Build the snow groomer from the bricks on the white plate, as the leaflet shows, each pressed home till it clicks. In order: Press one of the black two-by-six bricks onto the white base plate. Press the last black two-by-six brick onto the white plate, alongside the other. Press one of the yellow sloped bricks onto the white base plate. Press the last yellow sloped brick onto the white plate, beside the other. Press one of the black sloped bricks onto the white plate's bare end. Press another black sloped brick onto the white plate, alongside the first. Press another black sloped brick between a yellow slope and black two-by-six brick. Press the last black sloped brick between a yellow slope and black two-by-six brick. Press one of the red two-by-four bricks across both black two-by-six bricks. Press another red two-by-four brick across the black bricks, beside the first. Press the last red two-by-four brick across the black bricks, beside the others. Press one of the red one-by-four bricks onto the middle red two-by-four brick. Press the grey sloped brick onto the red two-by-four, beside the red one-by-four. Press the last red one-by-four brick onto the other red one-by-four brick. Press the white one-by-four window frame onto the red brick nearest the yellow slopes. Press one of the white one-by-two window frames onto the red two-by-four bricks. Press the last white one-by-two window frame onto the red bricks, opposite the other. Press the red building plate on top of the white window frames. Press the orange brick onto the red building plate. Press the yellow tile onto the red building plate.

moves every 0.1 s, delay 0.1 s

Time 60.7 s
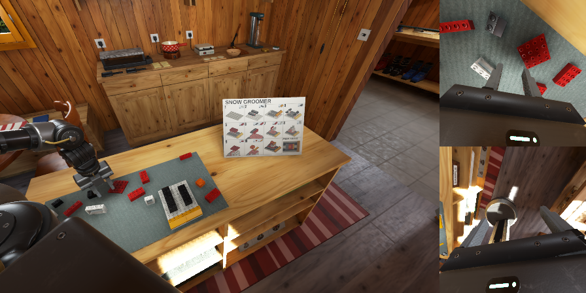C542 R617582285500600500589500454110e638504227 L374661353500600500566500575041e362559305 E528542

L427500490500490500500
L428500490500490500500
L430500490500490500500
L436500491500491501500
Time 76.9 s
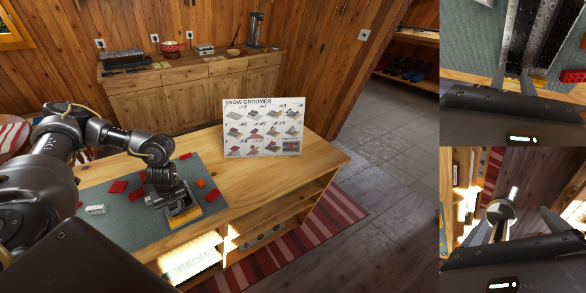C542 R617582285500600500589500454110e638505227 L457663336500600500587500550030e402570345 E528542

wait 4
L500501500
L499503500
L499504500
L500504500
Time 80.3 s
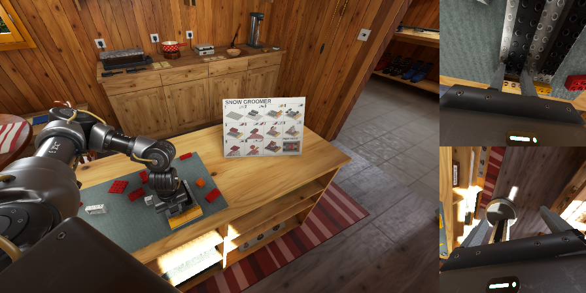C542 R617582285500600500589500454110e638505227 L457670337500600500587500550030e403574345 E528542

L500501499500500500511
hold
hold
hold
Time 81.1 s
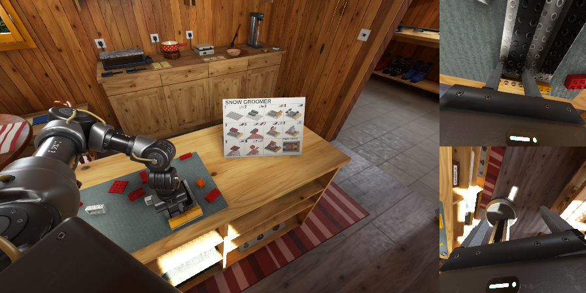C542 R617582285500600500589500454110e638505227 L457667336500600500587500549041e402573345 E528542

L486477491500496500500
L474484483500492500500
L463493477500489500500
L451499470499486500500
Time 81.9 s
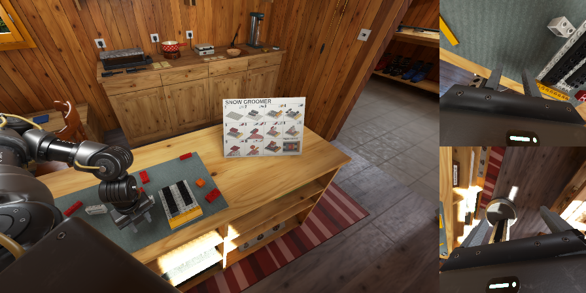C542 R617582285500600500589500454110e638505227 L427661317500600500567499574041e372565320 E528542

L441500462500483500500
Re500500501 L440500463500482500500e459469420
L440499463499482500500e467470416
L441499463500482500500
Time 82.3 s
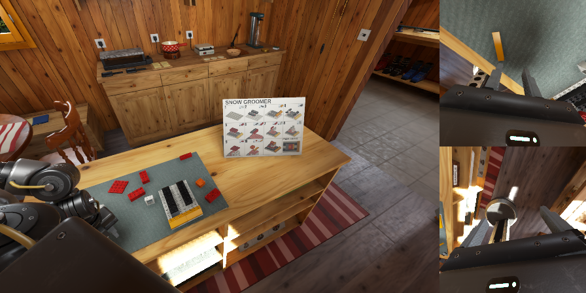C542 R617583285500600500589500454110e638505227 L404661303500600500548500588041e356554290 E528542

L440500462500483500500
L440500462500482500500e493473419
L442500464500483500500e500480428
L447499467500484500500e504484440
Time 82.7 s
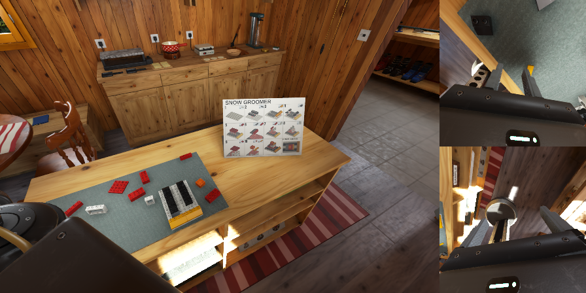C542 R617582285500600500589500454110e638505228 L379661287500600500524500597041e353544260 E528542

L454500471500487500500e506488455
L466500479500490500500e505491469
L476500486500493500500
L488499493
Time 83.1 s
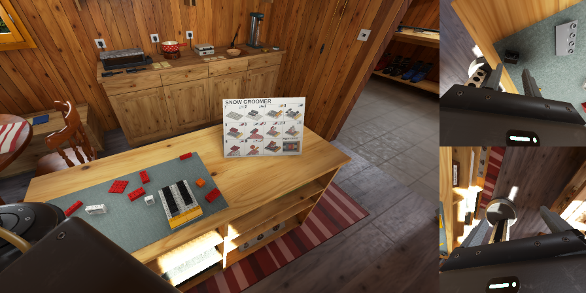C542 R617582285500600500589500454110e638505227 L367661279500600500512500599041e355540246 E528542

hold
hold
L500500500
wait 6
L500508501500499500500
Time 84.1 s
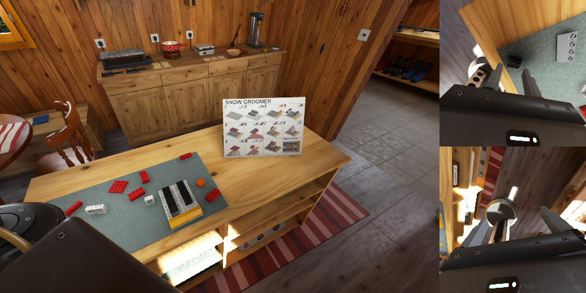C542 R617582285500600500589500454110e638505227 L366661278500600500511500599041e355539245 E528542

L500516503
L500520503500499500500
L500518502
L500515500
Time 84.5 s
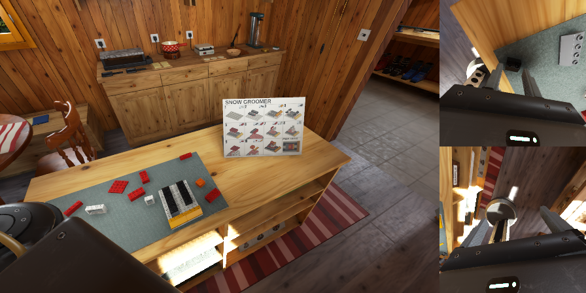C542 R617582285500600500589500454110e638505227 L366668279500600500510500599041e354545248 E528542

L501512500
L501508500
L500505499
hold
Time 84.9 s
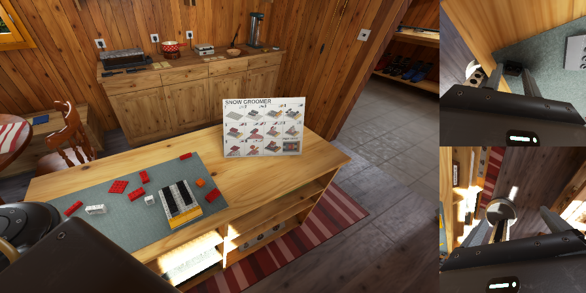C542 R617582285500600500589500454110e638505227 L366671279500600500510500599041e353548249 E528542

L500501500
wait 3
L500500500500500500479
hold
hold
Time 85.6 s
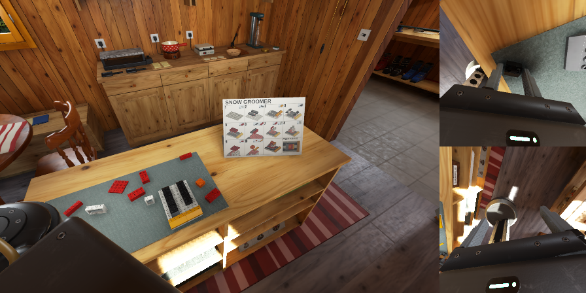C542 R617582285500600500589500454110e638505227 L367671279500600500510500599039e353548249 E528542

hold
hold
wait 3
L507492504500501500500
L517483509500504500500
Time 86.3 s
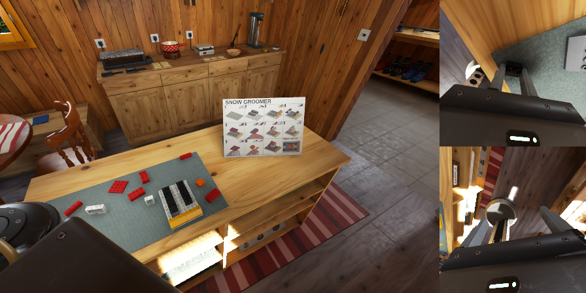C542 R617582285500600500589500454110e638505227 L367671279500600500510500599030e353548249 E528542

L531476518500508500500e499488516
L543476526500511500500e498493529
L556484534500514500500e498506553
L565494539500516500500e500516574
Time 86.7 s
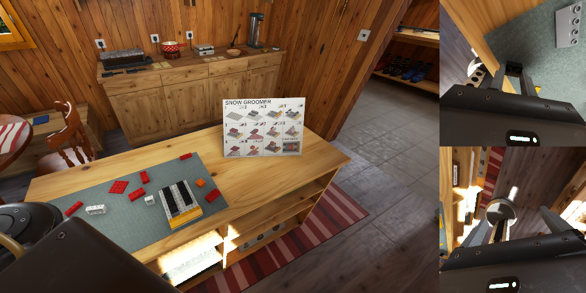C542 R617583285500600500589500454110e638505228 L379663287500600500521500598030e352546260 E528542

L569500542500518500500e507527591
L570500543500518500500e518531599
L570500542500518500500
L571500541500518500500
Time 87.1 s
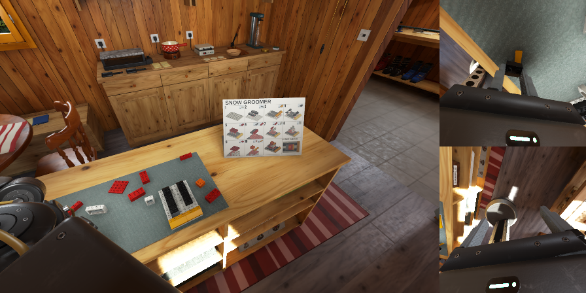C542 R617582285500600500589500454110e638505227 L405662303500600500543500590030e358556295 E528542

L570500541500518500500
L570500541500518500500e564526586
L570500542500518500500
L569499542500518501500
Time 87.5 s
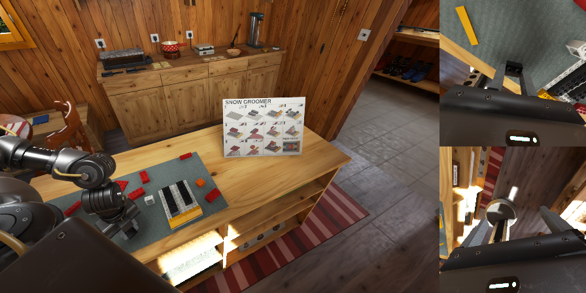C542 R617582285500600500589500454110e638505227 L434662321500600500565500576030e379566329 E528542

L570500541500518500500
L569499540500518500500
L562500536500516500500
L553499531501514500500
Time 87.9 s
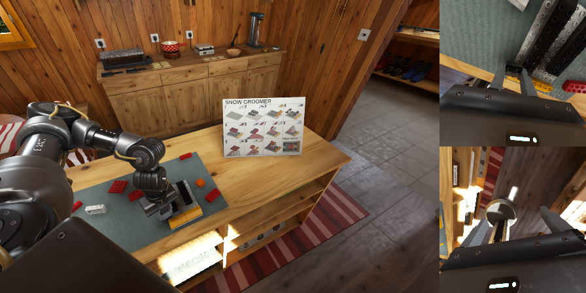C542 R617582285500600500589500454110e638505227 L457662335500600500580500561030e405569347 E528542

L539502523501510499500
L527503516501507499500e526498510
L513503508e514500504
Le506498502
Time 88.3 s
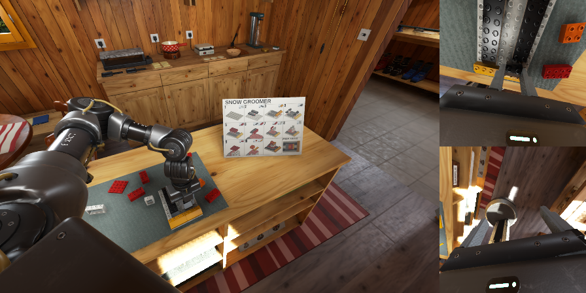C542 R617582285500600500589500454110e638505227 L471663344500600500587500550030e417569352 E528542

L500500500500500500500
hold
L500500500
hold
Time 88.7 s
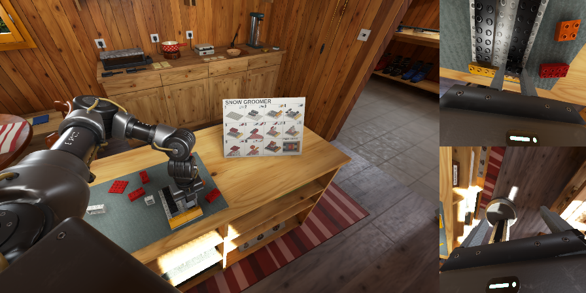C542 R617582285500600500589500454110e638505227 L471663344500600500587500550030e417569352 E528542

L500500500
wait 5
L500501500
L500503499
L500504499
L500504500
L500503500
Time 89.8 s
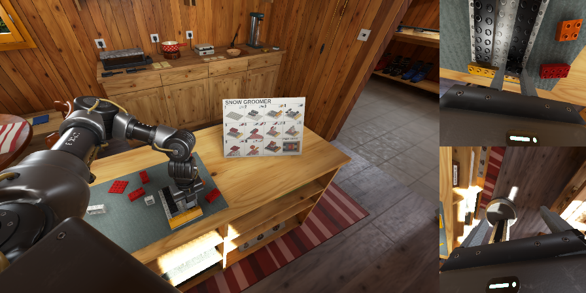C542 R617582285500600500589500454110e638505227 L471664344500600500587500550030e417570352 E528542

L500503500
hold
L499501501
L500501500
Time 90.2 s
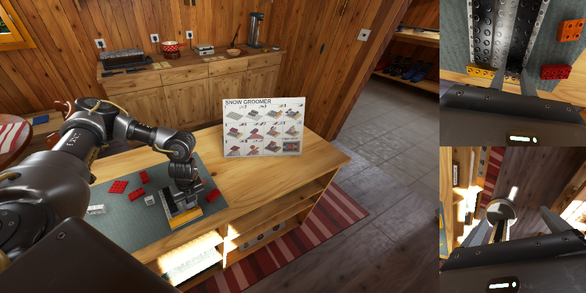C542 R617582285500600500589500454110e638505227 L471665344500600500587500550030e417571352 E528542

L500501499
hold
L500501500
hold
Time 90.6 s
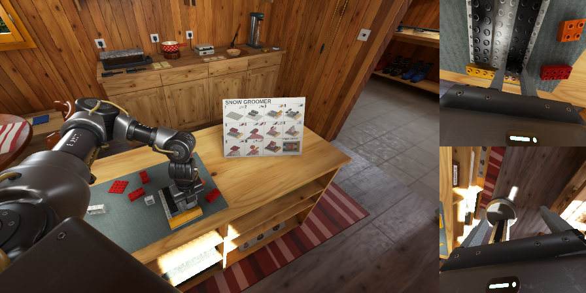C542 R617582285500600500589500454110e638505227 L471665344500600500587500550030e417571352 E528542

hold
hold
L500504500
L500509500
L500510499
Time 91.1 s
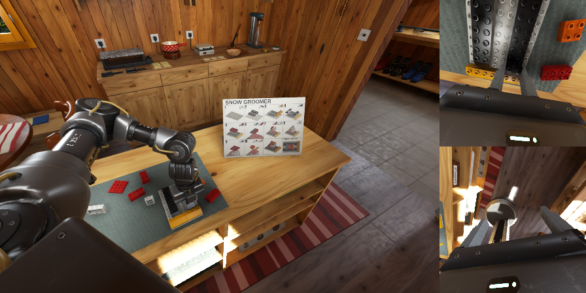C542 R617582285500600500589500454110e638505227 L471667344500600500587500550030e418572352 E528542

L500508500
L500506500
L500507500
L499509500
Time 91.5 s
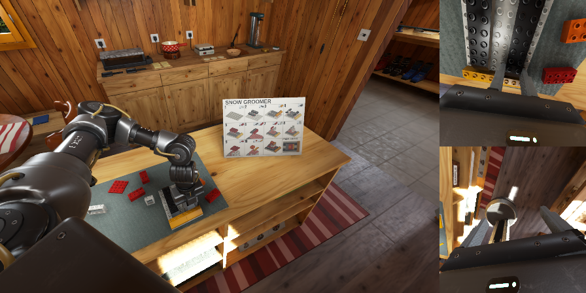C542 R617582285500600500589500454110e638505228 L471669344500600500587500550030e418574352 E528542

L499509500
hold
hold
L499504500
L499501500
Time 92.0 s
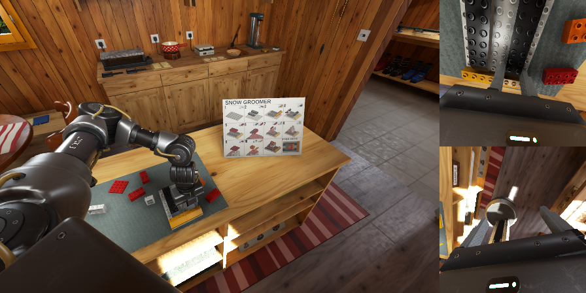C542 R617583285500600500589500454110e638505228 L471670344500600500587500550030e418574352 E528542

hold
hold
hold
L500501500500500500538
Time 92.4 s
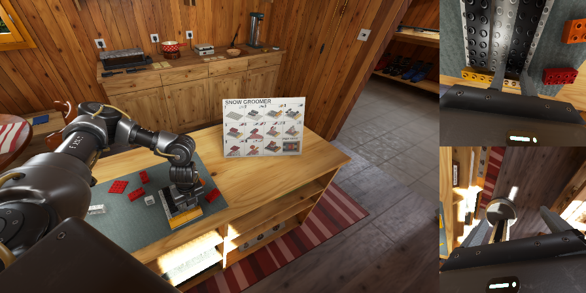C542 R617582285500600500589500454110e638505227 L471670344500600500587500550030e418574352 E528542

hold
hold
hold
hold
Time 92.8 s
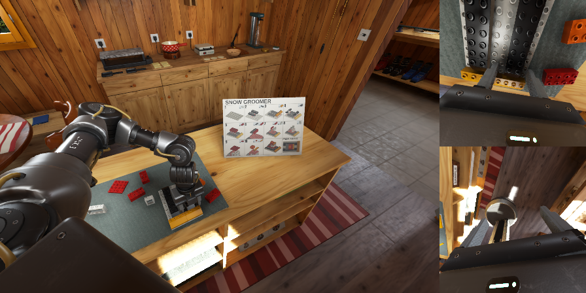C542 R617582285500600500589500454110e638505227 L471670344500600500587500550068e418574351 E528542

hold
L500498500
L500491500
L501484501
L506478504500498500500
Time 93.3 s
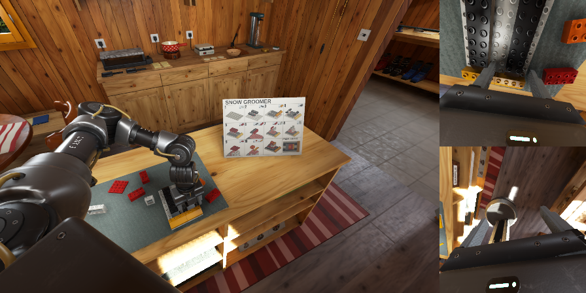C542 R617582285500600500589500454110e638505227 L471667344500600500587500550068e417572351 E528542

L513477508500495500500e512481506
L525484515500490500500e526479510
L534493521500487500500
L540499525499485500500
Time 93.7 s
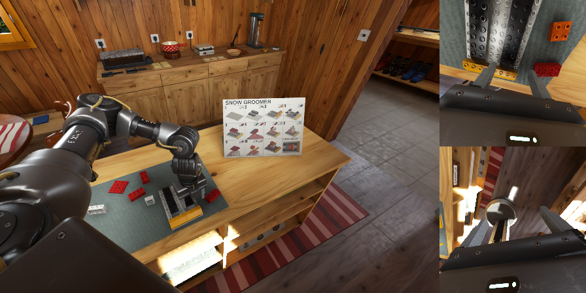C542 R617582285500600500589500454110e638505227 L479661349500600501581500559068e425566355 E528542

L540499525499485500500
L532500520500488500500
L521500513501491500500
L510500506
